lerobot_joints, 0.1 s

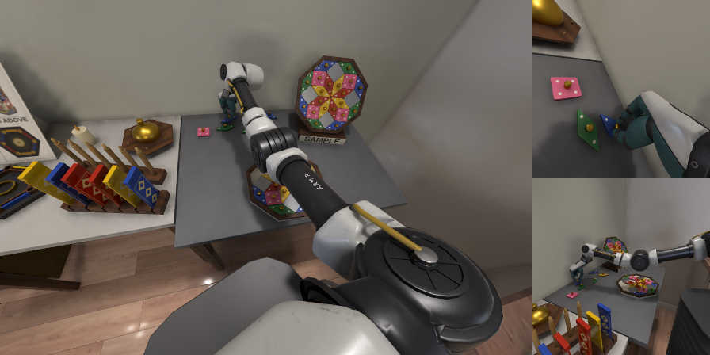R joints 74 11 37 23 -68 -30, 753 -303 809, 2 1 -100, 94 34 3, 1, tips 15 33 124, 17 56 126, 6 44 69, -10 40 61, -21 40 55. Torso joints 218. Base. Camera 134 -47 1300, 44 -37 -82, -54 -84 9
{"j1.pos": 73.7, "j2.pos": 10.9, "j3.pos": 37.0, "j4.pos": 23.3, "j5.pos": -68.0, "j6.pos": -30.2, "grip.pos": 2, "thumb_x.pos": 14.8, "thumb_y.pos": 33.3, "thumb_z.pos": 124.1, "index_x.pos": 16.7, "index_y.pos": 55.6, "index_z.pos": 126.2, "middle_x.pos": 6.1, "middle_y.pos": 43.9, "middle_z.pos": 68.7, "ring_x.pos": -9.6, "ring_y.pos": 40.2, "ring_z.pos": 60.5, "little_x.pos": -20.8, "little_y.pos": 39.7, "little_z.pos": 54.8, "t1.pos": 218.0, "forward.pos": 0.0, "left.pos": 0.0, "turn_left.pos": 0.0}

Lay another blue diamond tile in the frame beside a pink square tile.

{"j1.pos": 73.8, "j2.pos": 11.0, "j3.pos": 39.9, "j4.pos": 22.9, "j5.pos": -70.8, "j6.pos": -29.1, "grip.pos": 0, "thumb_x.pos": 15.9, "thumb_y.pos": 42.2, "thumb_z.pos": 122.1, "index_x.pos": 18.0, "index_y.pos": 45.5, "index_z.pos": 122.9, "middle_x.pos": 6.1, "middle_y.pos": 43.9, "middle_z.pos": 66.5, "ring_x.pos": -9.7, "ring_y.pos": 40.3, "ring_z.pos": 58.3, "little_x.pos": -20.7, "little_y.pos": 39.8, "little_z.pos": 53.3, "t1.pos": 218.0, "forward.pos": -0.1, "left.pos": 0.2, "turn_left.pos": 0.0}
